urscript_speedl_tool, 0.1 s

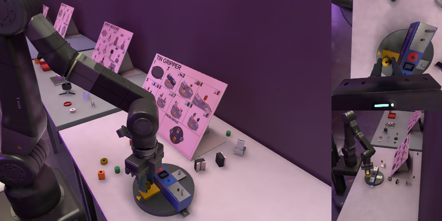R -55 545 498, -1 100 0, 58 0 82, 24. Base. Camera 613, 0 51 86, 100 0 0

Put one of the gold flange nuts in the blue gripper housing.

speedl(in_tool([0.007, 0.007, 0.050, 0.00, 0.00, 0.00]), a=5)
rq_move(255)
set_base([0.000, 0.000, 0.00])
